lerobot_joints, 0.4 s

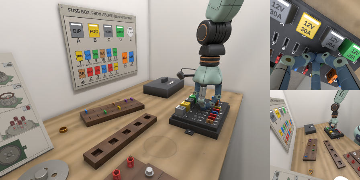R joints 42 18 131 13 25 48, 247 -241 47, 0 0 -100, -21 -98 0, 0, tips 0 -9 145, 4 6 144, -5 6 144. Torso joints 274. Base. Camera 241 308 282, 44 -84 -31, -89 -45 -4
{"j1.pos": 42.2, "j2.pos": 17.9, "j3.pos": 131.4, "j4.pos": 12.9, "j5.pos": 25.2, "j6.pos": 48.3, "grip.pos": 0, "thumb_x.pos": 0.0, "thumb_y.pos": -9.1, "thumb_z.pos": 145.0, "index_x.pos": 4.5, "index_y.pos": 5.7, "index_z.pos": 144.1, "middle_x.pos": -5.4, "middle_y.pos": 5.8, "middle_z.pos": 143.5, "t1.pos": 273.5, "forward.pos": 0.0, "left.pos": 0.0, "turn_left.pos": 0.0}

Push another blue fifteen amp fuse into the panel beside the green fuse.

{"j1.pos": 42.2, "j2.pos": 18.4, "j3.pos": 131.5, "j4.pos": 12.8, "j5.pos": 24.6, "j6.pos": 48.3, "grip.pos": 0, "thumb_x.pos": 0.0, "thumb_y.pos": -3.1, "thumb_z.pos": 141.9, "index_x.pos": -2.5, "index_y.pos": 0.7, "index_z.pos": 140.1, "middle_x.pos": 1.6, "middle_y.pos": 0.7, "middle_z.pos": 139.5, "t1.pos": 272.9, "forward.pos": 0.0, "left.pos": -0.1, "turn_left.pos": 0.0}
